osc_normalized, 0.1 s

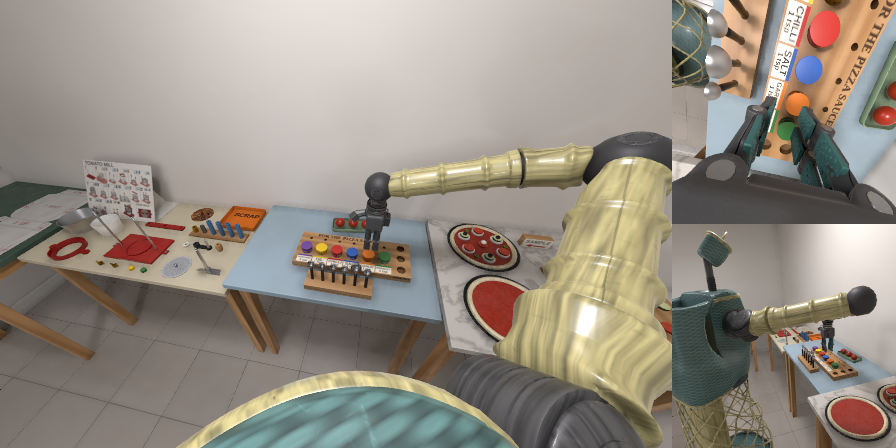R 595 -385 155, 0 0 -100, 82 -57 1, 32. Base. Head -24 41. Camera 127 -36 741, 69 -31 -66, -41 -91 0

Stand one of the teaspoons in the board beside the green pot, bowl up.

[0.028, 0.135, 0.026, 0.000, 0.000, 0.000, 0.44, 0.000, 0.000, 0.000, 0.000, 0.000]
